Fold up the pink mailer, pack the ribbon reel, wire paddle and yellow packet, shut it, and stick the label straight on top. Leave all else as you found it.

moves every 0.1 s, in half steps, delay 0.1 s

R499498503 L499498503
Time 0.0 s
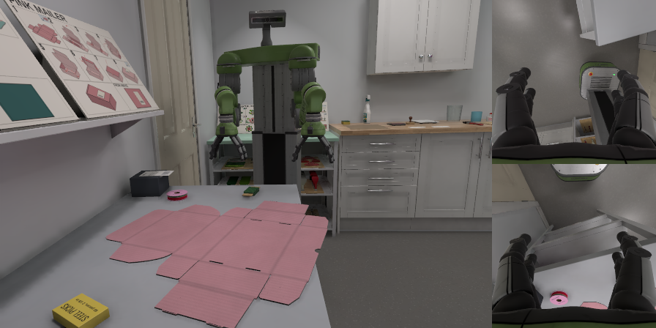C512 R480564578500600500593500464126t518426647i518574647m482574647r482426647e480527650 L567564551500600500407500536126t518574647i518426647m482426647r482574647e571529623

R499494503 L499494503
R499480503e499482498 L499480503e499482498
R499464503e499466498 L499462503e499464498
R501448502e499452498 L499446503e499454498
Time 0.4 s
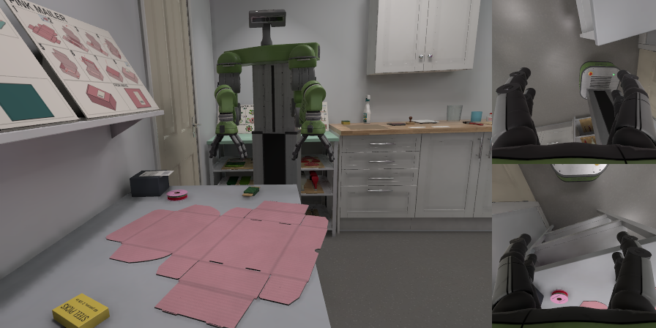C512 R480561578500600500593500464126t518426647i518574647m482574647r482426647e480525650 L567561551500600500407500536126t518574647i518426647m482426647r482574647e571528623

R501444502e499448498 L499444503e500454500
R499448503e499450498 L501448502e499454498
R499452503e500452500 L501452502e499454498
R499460503e500458500 L499458503e500456500
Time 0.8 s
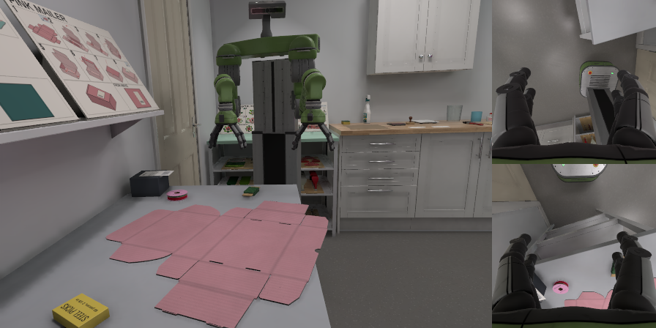C512 R480550578500600500593500464126t518426647i518574647m482574647r482426647e480515650 L567551551500600499407500536126t518574647i518426647m482426647r482574647e571518623

R501472502e500470500 L499472503e500470500
hold
R499498503
hold
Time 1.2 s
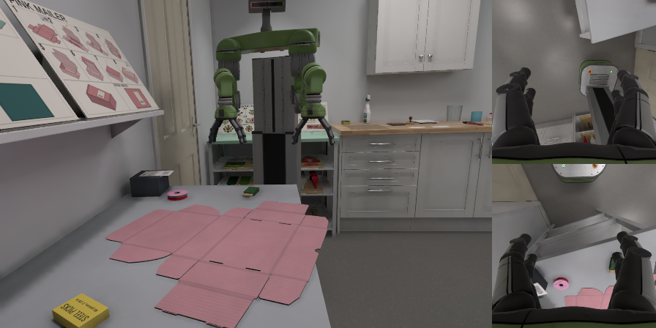C512 R480546578500600500593500464126t518426647i518574647m482574647r482426647e480509650 L567546551500600500407500536126t518574647i518426647m482426647r482574647e571511623

hold
hold
B500501499
B499504496
B499509492
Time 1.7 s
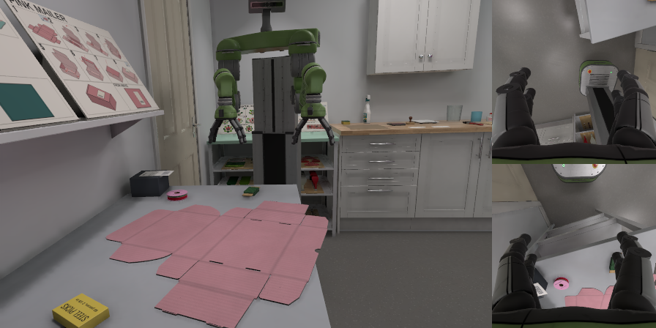C512 R480546578500600500593500464126t518426647i518574647m482574647r482426647e480509650 L567546551500600500407500536126t518574647i518426647m482426647r482574647e571511623

B498514487
B498520481
B497525476
B497530472
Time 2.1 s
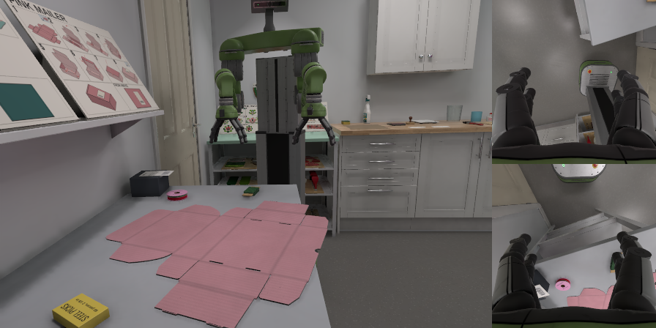C512 R481546579500600500592500460126t518426647i518574647m482574647r482426647e484509651 L567546548500600500409500540126t518574647i518426647m482426647r482574647e574511621

B496534468
B496539463
B496543459
B495548455
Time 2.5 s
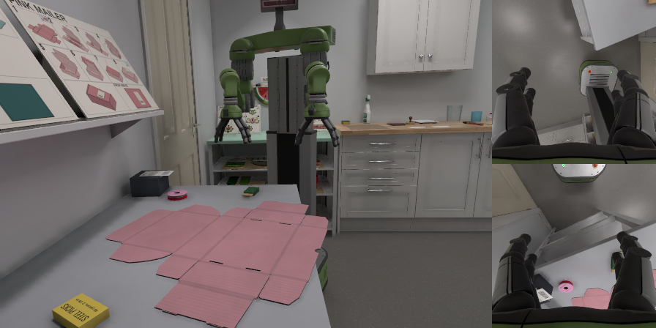C512 R486546580500600500587500451126t518426647i518574647m482574647r482426647e495509652 L569546542500600500413500549126t518574647i518426647m482426647r482574647e582511613

B495551452
B495555448
B495558446
B495561443
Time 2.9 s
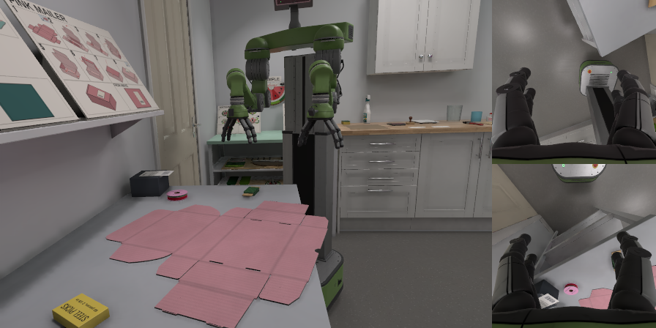C512 R493546581500600500580500439126t518426647i518574647m482574647r482426647e511509651 L570546532500600500421500561126t518574647i518426647m482426647r482574647e592511601

B495563440
B495565438
B494567436
B494569435
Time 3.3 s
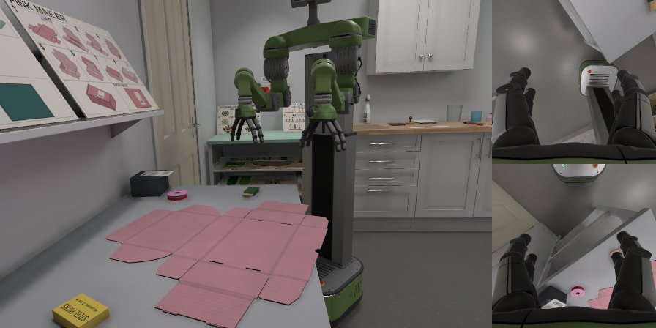C512 R502546581500600500568500427126t518426647i518574647m482574647r482426647e531509647 L569546519500600500432500573126t518574647i518426647m482426647r482574647e602511584

B494570434
B495571434
B495571433
B495570433
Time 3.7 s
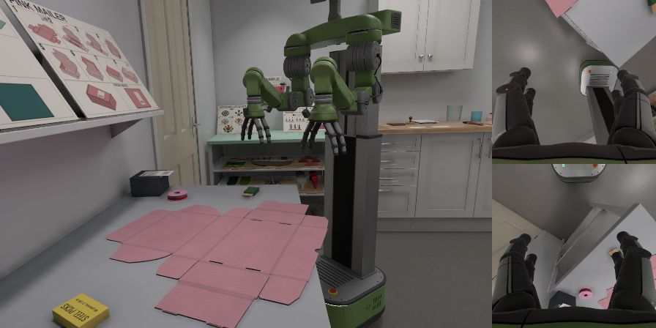C512 R512546579500600500553500415126t518426647i518574647m482574647r482426647e552509639 L566546506500600500447500585126t518574647i518426647m482426647r482574647e611511564

B495570434
B495569435
B494568436
B494566438
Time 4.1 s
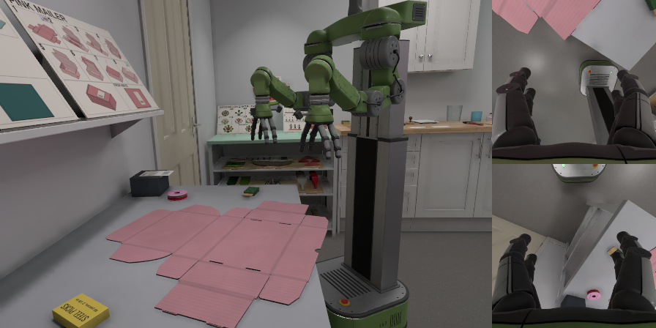C512 R520546576500600500536500407126t518426647i518574647m482574647r482426647e571509626 L559546494500600500464500593126t518574647i518426647m482426647r482574647e615511542

B494564440
B495561442
B495558444
B495555448
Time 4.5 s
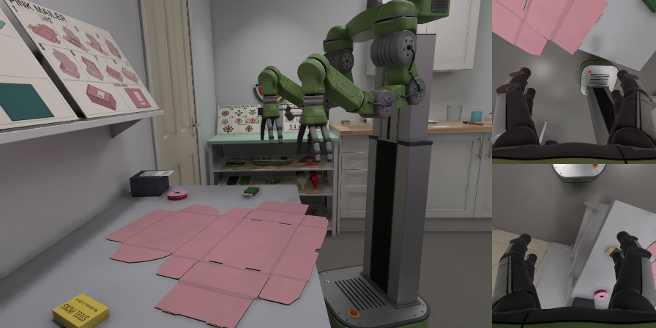C512 R528546571500600500520500402126t518426647i518574647m482574647r482426647e587509612 L552546484500600500480500598126t518574647i518426647m482426647r482574647e615511522

B495552451
B496549455
B496544458
B496539463
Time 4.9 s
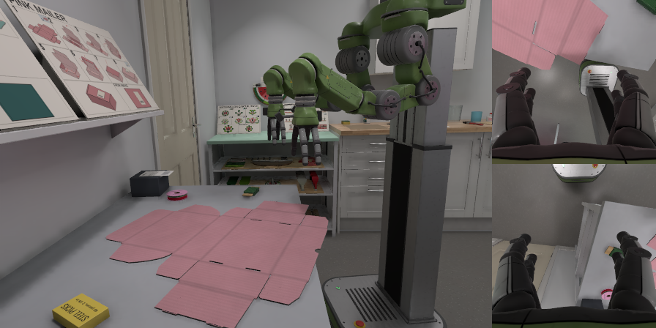C512 R532546567500600500506500400126t518426647i518574647m482574647r482426647e597509599 L545546476500600500494500600126t518574647i518426647m482426647r482574647e612511505

B496535467
B497530472
B497525476
B497520481
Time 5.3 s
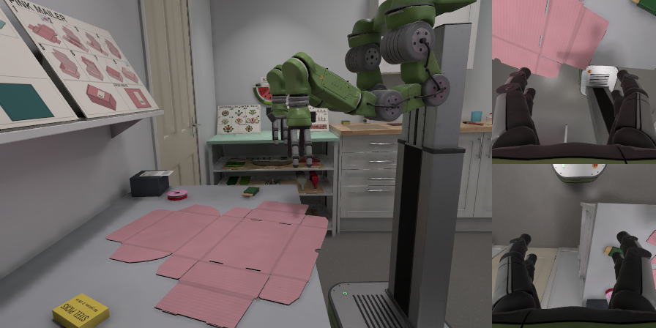C512 R535546563500600500497500400126t518426647i518574647m482574647r482426647e603509589 L540546472500600500503500600126t518574647i518426647m482426647r482574647e609511494

B498516485
B499510490
B500505495
B499504499
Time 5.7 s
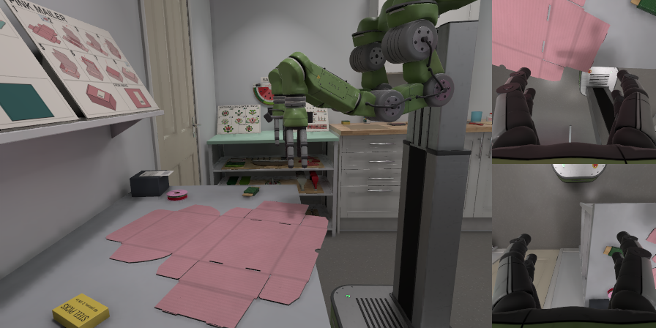C512 R537546562500600500493500400126t518426647i518574647m482574647r482426647e606509584 L538546471500600500507500600126t518574647i518426647m482426647r482574647e608511489

B498508500
B497515500
B496523500
B494530500
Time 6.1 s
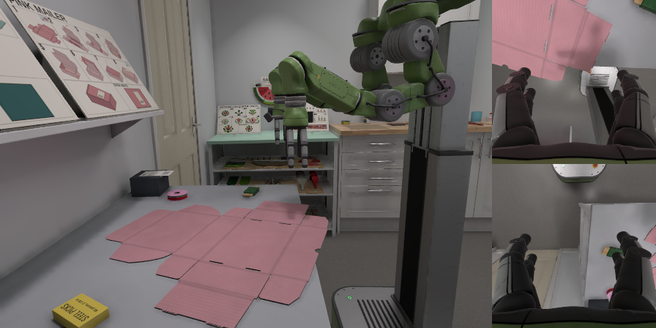C512 R537546559500600500493500400126t518426647i518574647m482574647r482426647e606509581 L538546468500600500507500600126t518574647i518426647m482426647r482574647e608511486

B492537500
B491543500
B491549500
B490553499
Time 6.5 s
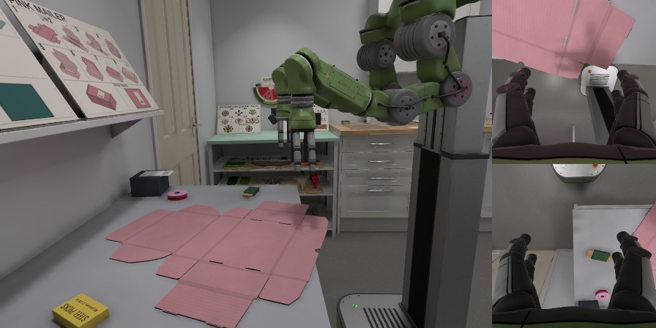C512 R539546542500600500493500400126t518426647i518574647m482574647r482426647e608509567 L540546451500600500507500600126t518574647i518426647m482426647r482574647e610511472

B489557499
B488561499
B487564500
B487566500
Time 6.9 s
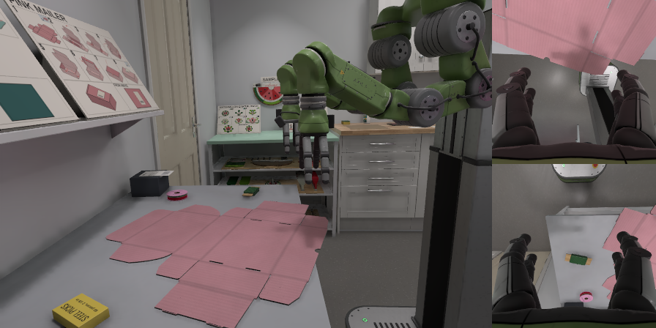C512 R542546519500600500493500400126t518426647i518574647m482574647r482426647e611509544 L543546428500600500507500600126t518574647i518426647m482426647r482574647e613511449

B487567500
B487568499
B487567499
B487565500
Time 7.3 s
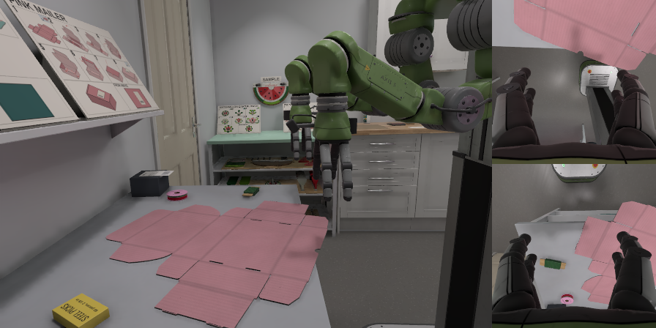C512 R546546491500600500493500400126t518426647i518574647m482574647r482426647e615509516 L546546400500600500507500600126t518574647i518426647m482426647r482574647e616511421

B488563500
B488560500
B489557499
B490552500
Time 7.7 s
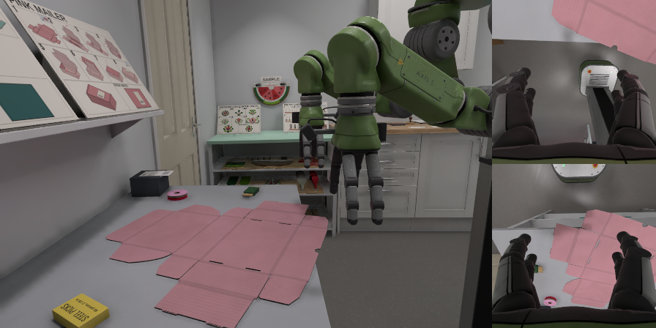C512 R549546465500600500493500400126t518426647i518574647m482574647r482426647e618509490 L550546374500600500507500600126t518574647i518426647m482426647r482574647e619511395

B491548500
B492542500
B493536499
B494528499
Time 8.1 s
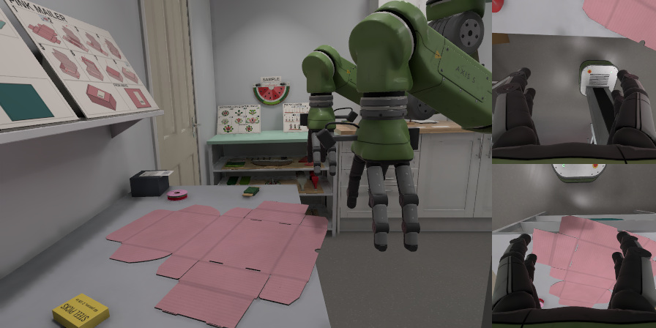C512 R551546446500600500493500400126t518426647i518574647m482574647r482426647e620509469 L552546355500600500507500600126t518574647i518426647m482426647r482574647e621511375

B495522500
B497515500
hold
hold
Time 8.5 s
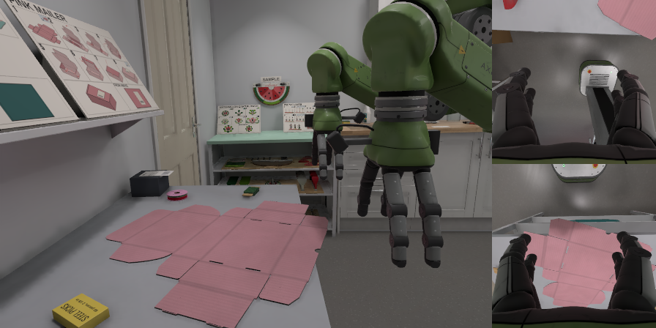C512 R553546438500600500493500400126t518426647i518574647m482574647r482426647e622509460 L553546346500600500507500600126t518574647i518426647m482426647r482574647e623511365

hold
hold
hold
hold
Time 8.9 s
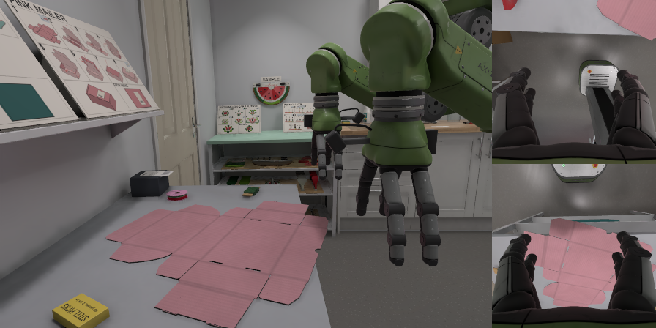C512 R552546439500600500493500400126t518426647i518574647m482574647r482426647e622509459 L553546348500600500507500600126t518574647i518426647m482426647r482574647e623511365

hold
hold
hold
hold
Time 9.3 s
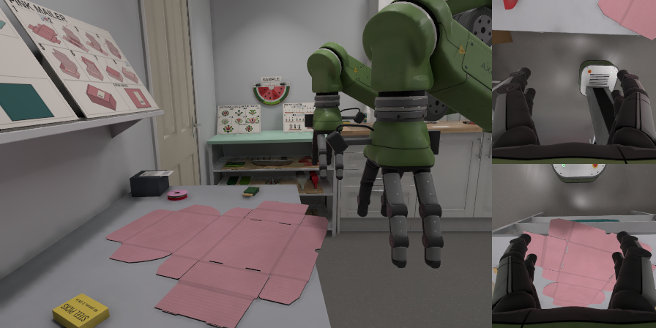C512 R552546438500600500493500400126t518426647i518574647m482574647r482426647e622509459 L553546347500600500507500600126t518574647i518426647m482426647r482574647e623511364

R470500540516488512500t500504500i500496500m500496500r500504500 L473506513504532507500t500496500i500504500m500504500r500496500
R438498577533476525500t500509500i500491500m500491500r500509500 L443512521508564514500t500490500i500510500m500510500r500490500
R418492595543470531500t500512500i500489500m500489500r500511500e491512500 L427516525510582517500t500488500i500512500m500512500r500488500e451530491
R414484592545468530500t500510500i500489500m500489500r500511500e497502502 L427516525508584518500t500490500i500511500m500511500r500489500e456516491
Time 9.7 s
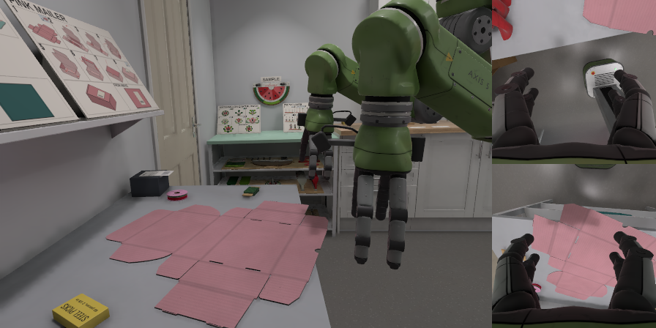C512 R544546448489598513503514401118t518433647i518567647m482567647r482433647e620510459 L545548350495600504535498594117t518567647i518433647m482433647r482567647e619515364

R416474591546468529500t500507500i500489500m500489500r500511500 L427516525506582522500t500493500i500511500m500511500r500489500
R419462587549470530500t500505500i500489500m500489500r500511500e497506502 L427514525502582524500t500495500i500511500m500511500r500489500e457522492
R421452584552472528500t500505500i500489500m500489500r500511500 L428514527500580528500t500495500i500511500m500511500r500489500
R422444581554472527500t500506500i500489500m500489500r500511500 L430516526496580530500t500494500i500511500m500511500r500489500
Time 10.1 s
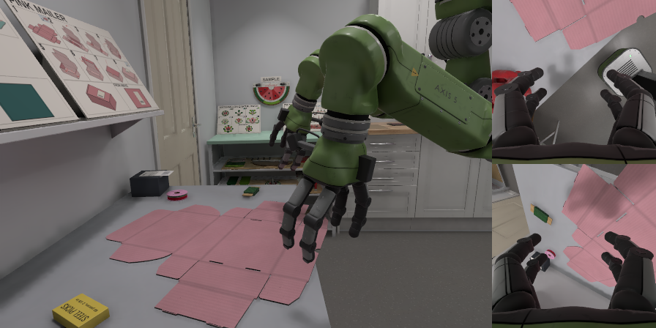C512 R526540466465585539517546413094t518443647i518553647m482553647r482447647e619511460 L529551355486598513581504559094t518557647i518447647m482447647r482553647e609518362

R423432576556472526500t500507500i500489500m500489500r500511500 L428516527495580532500t500493500i500511500m500511500r500489500
R426424572558472525500t500508500i500489500m500489500r500511500 L427518525491580533500t500492500i500511500m500511500r500489500
R431416564561474523500t500509500i500496500m500496500r500504500 L427516525490578535500t500491500i500512500m500512500r500488500
R436410557563476522500t500509500i500495500m500495500r500505500 L427516525487576537500t500491500i500512500m500512500r500488500
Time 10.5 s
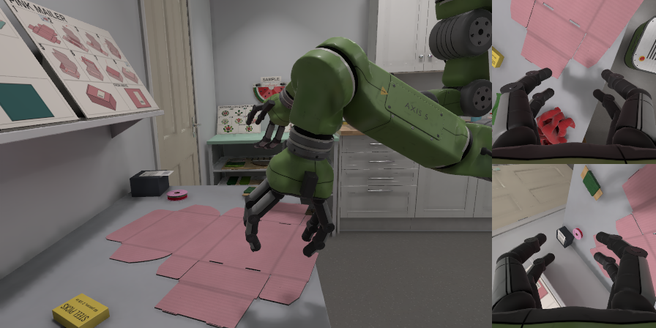C512 R509526482444559558522578441073t518452647i518540647m482540647r482460647e616513461 L514555360475595520597524507072t518548647i518460647m482460647r482540647e601524361

R442400547566476523500t500509500i500496500m500496500r500504500 L428516527482574538500t500491500i500512500m500512500r500488500
R446396538566478523500t500504500i500498500m500498500r500502500 L428516527479574540500t500491500i500512500m500512500r500487500
R453394527567482522500t500505499i500488498m500488498r500512498 L430516526477572541500t500488500i500511500m500511500r500489500
R459392516568482519500t500502500i500499500m500499500r500501500 L430516526475570542500t500488500i500506500m500506500r500494500
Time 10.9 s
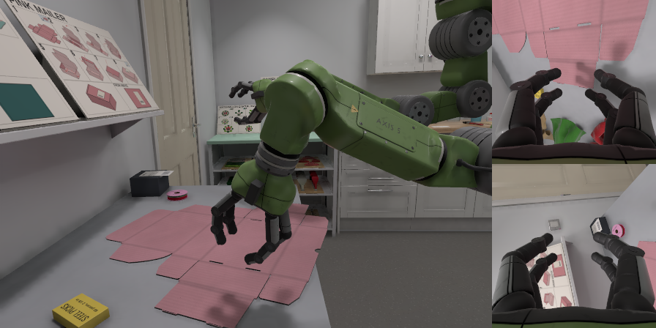C512 R496505491429522567515598484060t518461647i518537647m482537647r482463647e614515462 L498559365463589525577545455046t518536647i518474647m482474647r482525647e594527361

R465396504570484518500t500506499i500493499m500493499r500507499 L428518527471568542500t500487500i500504500m500504500r500496500
R469398494570484518500t500501500i500504500m500504500r500496500 L428518527467568544500t500497499i500506498m500506498r500494498
R476406482569486516500 L428518527465566543500t500490496i500517494m500517494r500483494
R480410472569488516500 L428516527460564543500t500496500i500499500m500499500r500501500
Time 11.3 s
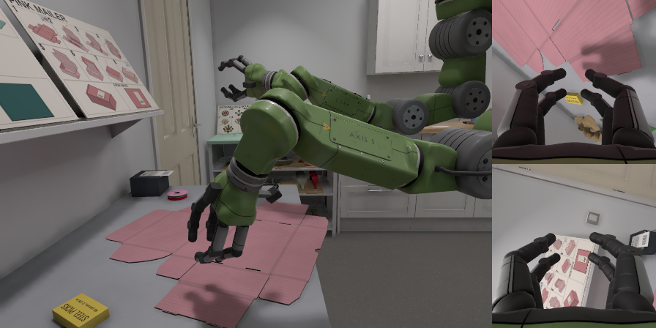C512 R488483491421482559503595532052t518465646i518533646m482533646r482467646e612518463 L483562371452583528532547418027t518525646i518482646m482482646r482518646e589527362

R491412464570492518500 L428516527457562542500t500492498i500506498m500506498r500494498
R501414458569494521500 L430518526456560543500t500501502i500492503m500492503r500509503
R500430447568492519500 L430518526454558544500
R490452437569488509500 L433516524455552542500
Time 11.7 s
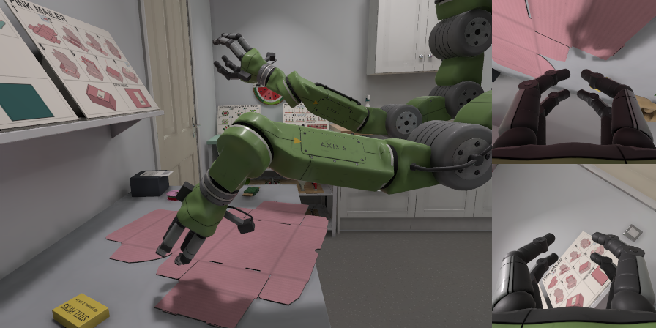C512 R487465482423449539490569571056t518464647i518535646m482535646r482465646e608521464 L467566376441576528482522404018t518519646i518485645m482485645r482515645e582524364

R470496434566488490500 L458508515469532527500
R453536442562488472500 L485502506486512512500r500501500
R447566447559488462500 L501498502498502504500i500499500m500499500
R449580451557486459500e479520512 L505498502e497494499
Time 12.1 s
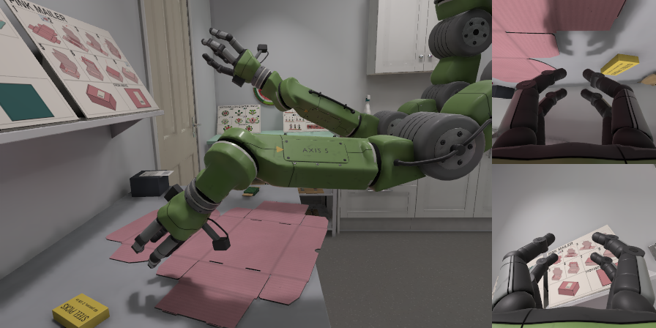C512 R479467469416447508488533594056t518464647i518535646m482535646r482465646e605526466 L459568379435571527461500408024t518520647i518481647m482481647r482520647e577520366

R455592457556486457500e482512513 Le496490500
R463600459556484457500e487500510
R472612470554486453500e492494509
R480618481552486454500e490492510
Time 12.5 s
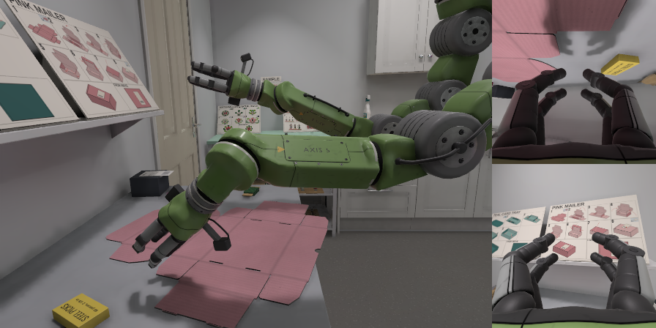C512 R469487459405475484483499599056t518464647i518535646m482535646r482465646e602528468 L459568379435571528461500408024t518520647i518480647m482480647r482520647e578520366

R492624493551486453500e488492511
R501624502551486453500
R511620512550486454500
R520618523548488455500
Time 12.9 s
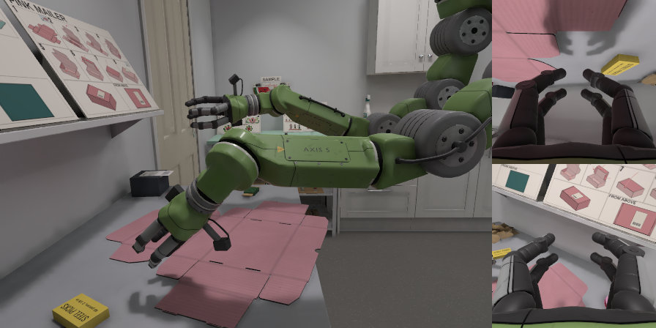C512 R467514458405514473470471591056t518464647i518535646m482535646r482465646e601527470 L459568379435571527461500408024t518520647i518480647m482480647r482520647e578519366

R529616534548488455500
R537610541548488455500
R545602551546488456500
R553596557545490454500
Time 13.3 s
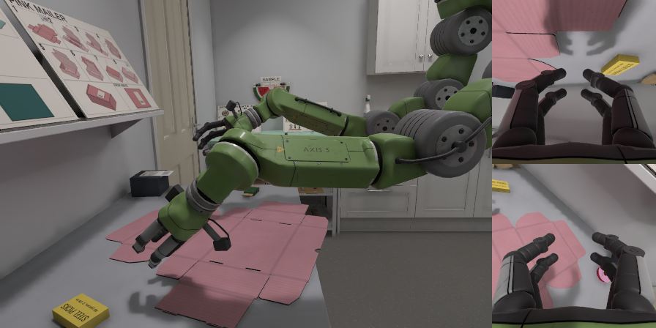C512 R473538465417551476451455575056t518464647i518535646m482535646r482465646e600525472 L459568379435571527461500408024t518520647i518480647m482480647r482520647e578519366

R560588565545490454500
R565578571543488455500
R571570577542488453500
R575560579542490453500
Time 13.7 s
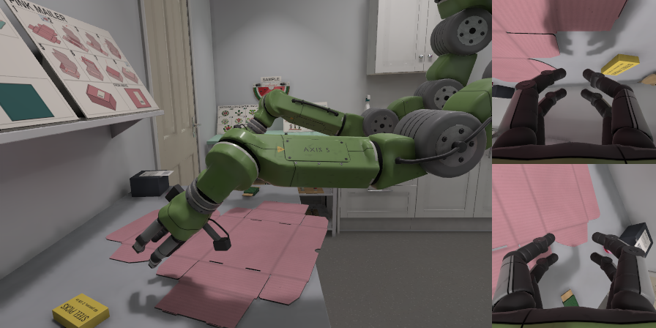C512 R486557479439579491431453555056t518464647i518535646m482535646r482465646e600524474 L459568379435571528461500408024t518520647i518480647m482480647r482520647e578519366

R579548582542488453500
R577538578539488455500
R550520552524494470500
R521506520
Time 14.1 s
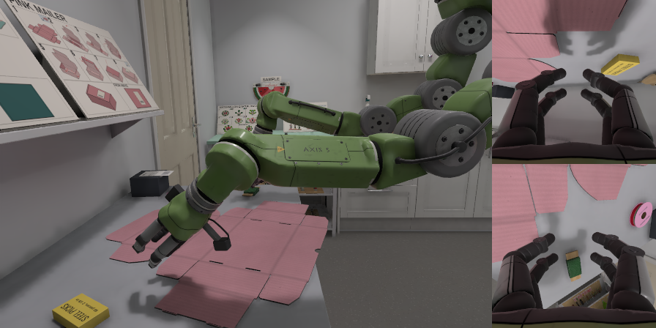C512 R502567496466593511414465537056t518464647i518535646m482535646r482465646e599522476 L459568379435571527461500408024t518520647i518480647m482480647r482520647e578519366

R504498502503500498500
hold
R501498497500500500500
R502498499
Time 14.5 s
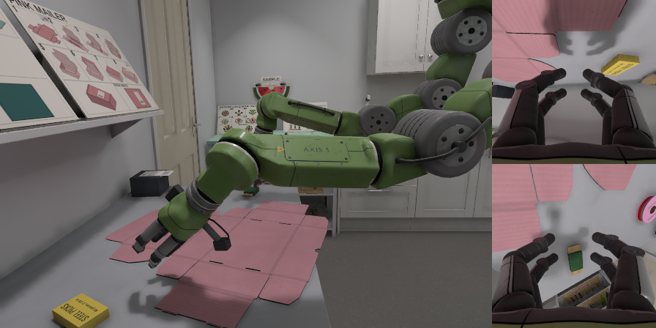C512 R503567497468594514413466536056t518464647i518535646m482535646r482465646e598521476 L459568379435571527461500408024t518520647i518480647m482480647r482520647e578519366

hold
L504496500
hold
L504496500
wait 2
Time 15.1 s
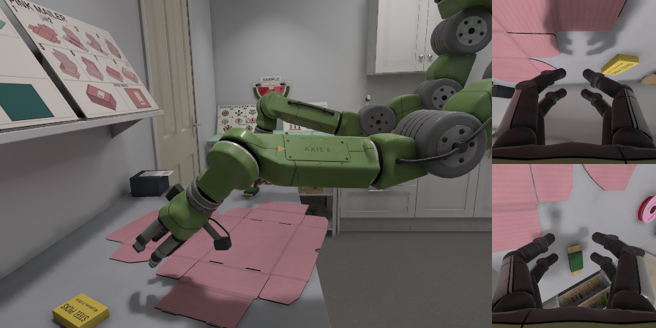C512 R503567497469594513413466536056t518464647i518535646m482535646r482465646e598521476 L459567379435571527461500408024t518520647i518480647m482480647r482520647e578520366

R493518492 L501518493
R487538485500498500500 L497538483500498500500
R483550482 L494550478
R484546484 L493546479500498500500
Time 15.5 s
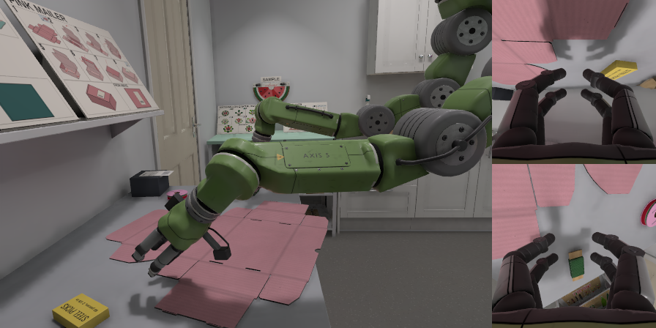C512 R501573495469594513413466536056t518464647i518535646m482535646r482465646e597521476 L459572377435571527462500407024t518520647i518480647m482480647r482520647e577519365

R493540488501498502500 L498538485
R503530494 L505530493
R508520498 L511520499
R507514501 L509510500
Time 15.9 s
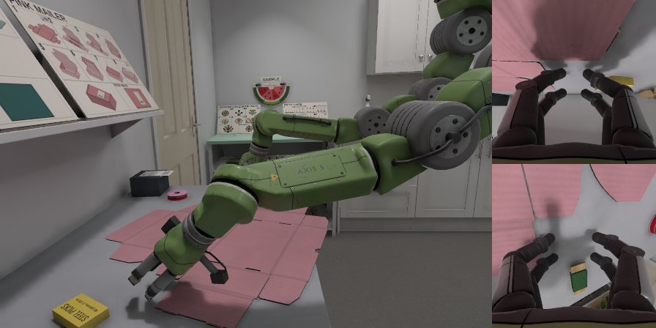C512 R499580493468594513413466535056t518464647i518535646m482535646r482465646e596523475 L458581374435571527463501407024t518520647i518480647m482480647r482520647e574516363

R504508500 L507506501
hold
hold
hold
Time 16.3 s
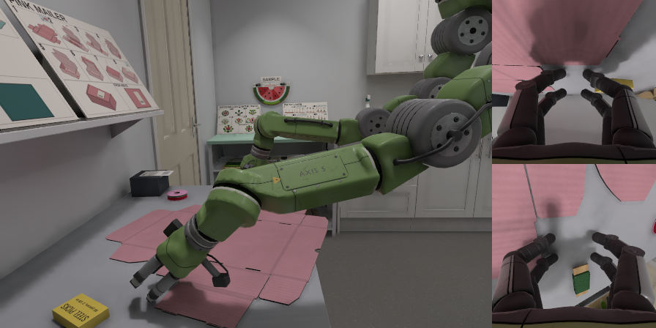C512 R500582493468594513413465535055t518465646i518535646m482535646r482465646e596523475 L458581374434571527463500407024t518520647i518480647m482480647r482520647e573515363

R510500497 L512500498
R519500494 L525498495
R523500496500494500500 L547498490496494493500
R521500500500488500500t500497501 L565498489494488485500t500499500
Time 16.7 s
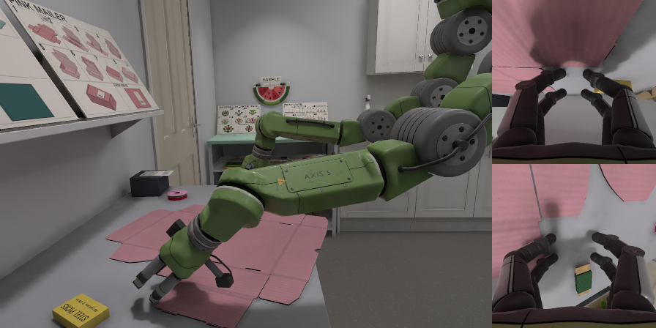C512 R501582492468594513413466535053t518466646i518535646m482535646r482465646e598524474 L461581373435571526463500407024t518520647i518480647m482480647r482520647e576518363

R516498505500486500500 L575498490494486481500
R513500507500486500500 L573500491494486481500
R512500505500486500500t500497500 L570500490494484481500e540532510
R512500505500486500500t500497500 L569500491493484479500t500501500e534528508
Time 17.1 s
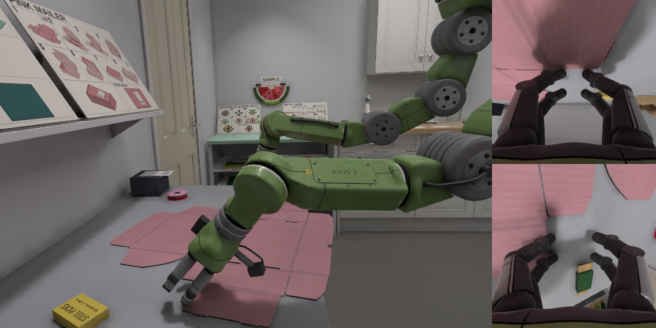C512 R504582493467594509410466526054t519465647i518535646m482535646r482465646e601526475 L475581371442580517472500404023t518519647i518480647m482480647r482520647e587529365

R512500505500486500500t500496500 L570500490494486478500e530522508
R514500504500486500500 L571500492495486480500e529516507
R514500501500484500500 L572500494497486479500e528514505
R513500499500484500500 L572500494497486479500e525514507
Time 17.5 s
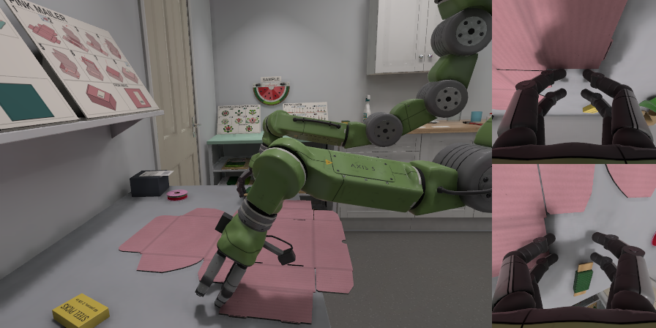C512 R506582493466594506408466517055t519464646i518535646m482535646r482465646e603527476 L489582369453588508483500402024t518520647i518480647m482480647r482520647e595534367

R513500499500486500500 L572500494497486479500
R513500499500488500500 L568500494497486479500
R509500500500492500500 L545500498
L518500499499496494500
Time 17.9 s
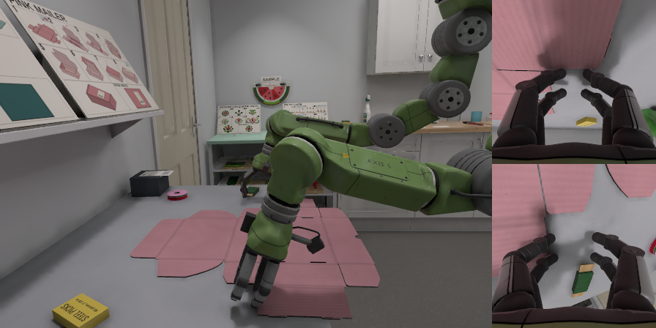C512 R508582493466594503406466508055t519464646i518535646m482535646r482465646e605528476 L503582367465593503492500400024t518520647i518480647m482480647r482520647e601537368

Rt500496501
hold
hold
hold
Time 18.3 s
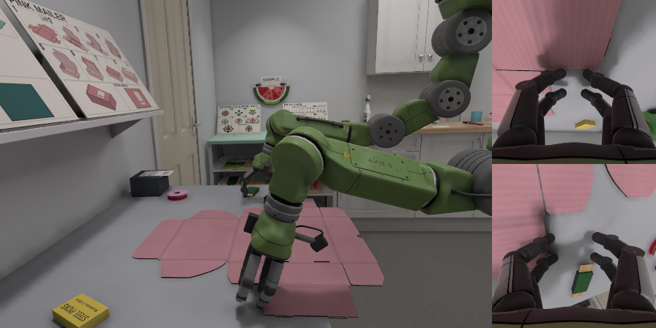C512 R508582493466594502406466507056t519464647i518535646m482535646r482465646e605528477 L504583367466594502493500400024t518520647i518480647m482480647r482520647e601537368

R514478467 L515470526501500497500t500505500i500494500m500494500r500506500
R526456432 L528446553501500493500t500511500i500488500m500489500r500511500
R535456407t500499500 L539454577499500487500t500515500i500484500m500484500r500516500
R541470398t500502499e536514461 L547484591498500480500t500515500i500485500m500485500r500515500
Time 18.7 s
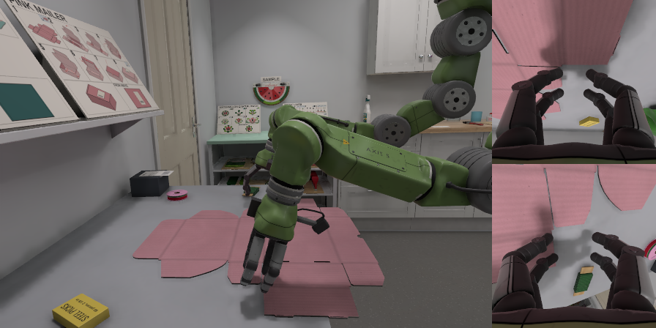C512 R511577485466594502406466507059t519461647i518535646m482535646r482465646e608529474 L507576374469595503493500400039t518528647i518473647m482473647r482527647e602536370

R549484396501500502500t500503499e540522466 L549502599498500476500
R556490404500500504500 L547506600498500476500
R575500421498500508500 L545506601499500478500
R594506438495500512500 L547504600499500478500
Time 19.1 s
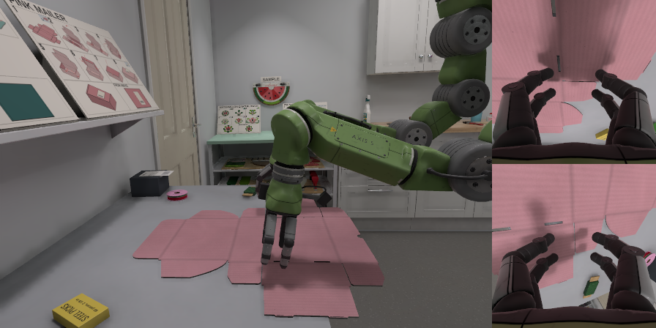C512 R522574465464593503407464507056t519463646i518535646m482535646r482465646e618533467 L517577394484599501493500400063t518540647i518461647m482461647r482539647e601534377

R605508450496500514500 L547502600499500478500i500499500
R606508452497500515500 L546506593499500478500
R606510452497500515500 L529520559501500486500
R606512452497500515500 L511530524
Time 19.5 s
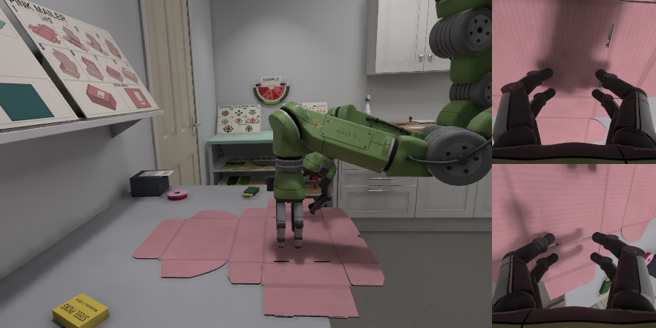C512 R542575454454589501411454508056t519464646i518535646m482535646r482465646e641538466 L526578413499600499493499400064t518540647i518460647m482461647r482539647e598529385

R605512450495500516500 L502530499
R602514449497500515500 L501520497
R594526451497500515500 L501516497
R574540456498500513500 L502512499
